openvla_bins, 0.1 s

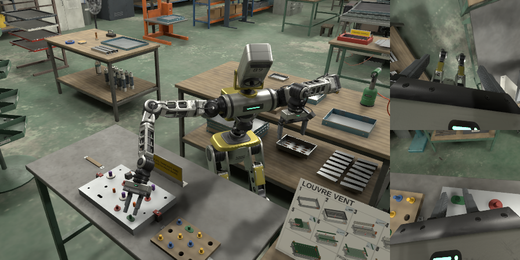R -271 341 1356, -27 93 -27, -93 -18 31, 34. L 432 20 1448, 0 87 50, -94 17 -29, 110. Base. Camera 1051, 0 -87 -50

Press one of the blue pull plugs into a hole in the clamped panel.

140 128 118 132 129 127 80 128 128 128 128 128 128 255 128 128 128
